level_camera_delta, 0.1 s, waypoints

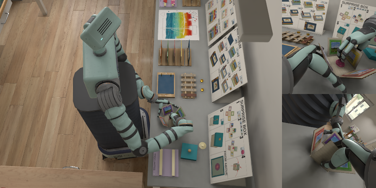R 107 1576 652, -4 99 10, -38 -11 92, 30, tips 13 18 105, 20 61 105, 6 61 105. L 76 1583 710, 30 58 -76, -92 -3 -39, 81, tips 15 25 96, 12 -112 90, 5 -28 77. Base. Camera 1603, -5 88 47, 100 6 0

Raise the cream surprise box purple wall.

R500502500501500501501t500501500i499500499m499502501 L504504491500500500499t500501499i501497497m500500499 B500500500
